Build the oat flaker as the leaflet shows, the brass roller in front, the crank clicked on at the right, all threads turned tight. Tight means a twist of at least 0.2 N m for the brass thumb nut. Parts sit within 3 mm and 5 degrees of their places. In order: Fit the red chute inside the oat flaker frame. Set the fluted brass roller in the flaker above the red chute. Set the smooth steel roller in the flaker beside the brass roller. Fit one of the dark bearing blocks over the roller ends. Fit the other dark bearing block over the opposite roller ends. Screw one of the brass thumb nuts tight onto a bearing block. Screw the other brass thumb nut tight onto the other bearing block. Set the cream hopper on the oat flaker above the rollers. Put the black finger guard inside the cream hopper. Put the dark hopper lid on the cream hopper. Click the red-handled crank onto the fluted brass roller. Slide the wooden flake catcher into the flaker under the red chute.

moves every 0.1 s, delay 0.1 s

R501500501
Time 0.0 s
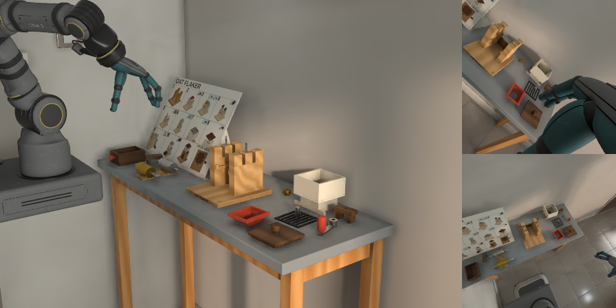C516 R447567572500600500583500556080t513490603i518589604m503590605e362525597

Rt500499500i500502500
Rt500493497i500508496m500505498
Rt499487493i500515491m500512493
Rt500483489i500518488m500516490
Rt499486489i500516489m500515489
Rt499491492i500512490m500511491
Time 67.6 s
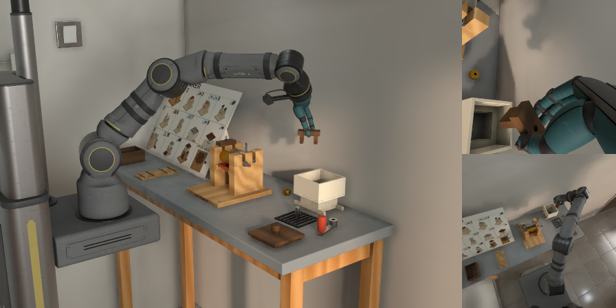C516 R549597633530595495512501599021t513522604i518555605m503555605e457557626

R464500525500482501500t500514496
R465500525500482501500
R465500526500482502500
R465500526500483502500
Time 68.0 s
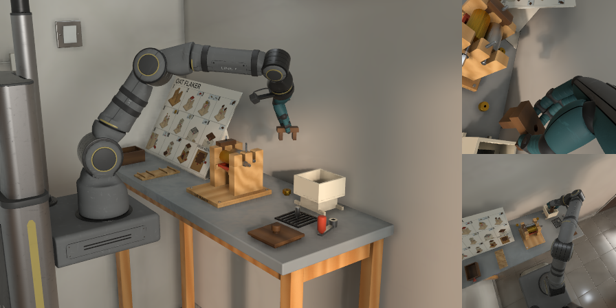C516 R535597642530595502489501599021t513522604i518555605m503555605e449552627

R465500526500483501500
R465500526500482501500
R465500525500482501500
R467504524500482501500
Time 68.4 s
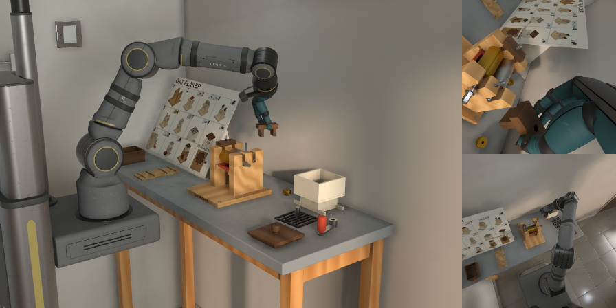C516 R522597652528596509467501594021t513522604i518555605m503555605e442548627

R471511521500483501500
R480522515500483501500
R488530509500484501500e507504510
R495526504500488501500
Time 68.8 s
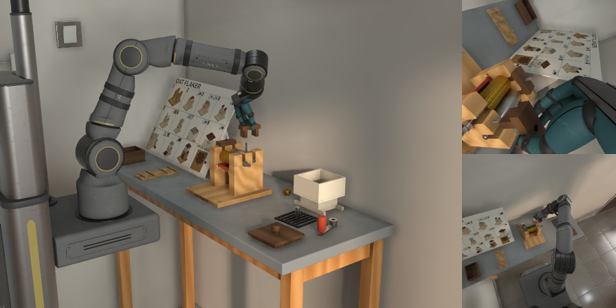C516 R512602659525596514447501585021t513522604i518555605m503555605e440548628

R498516501500492501500
R500506500
R501502500500498500500
R501500500
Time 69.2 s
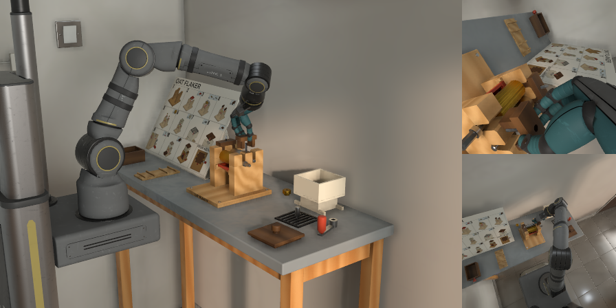C516 R511608660522596516439501579021t513522604i518555605m503555605e442549630

hold
hold
R500501499501501499500
R499503499502502499500
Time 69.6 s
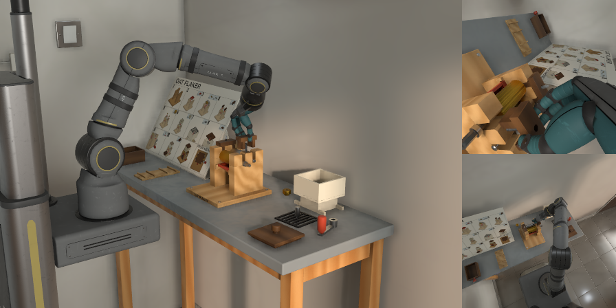C516 R511608660523596517439501579021t513522604i518555605m503555605e442549630

R499505500502502499500
R500506500
R501507500
R501507499
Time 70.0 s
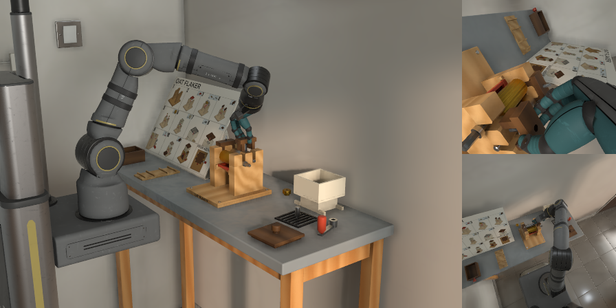C516 R511610660524595518440500580021t513522604i518555605m503555605e442548629

R500506500
hold
hold
hold
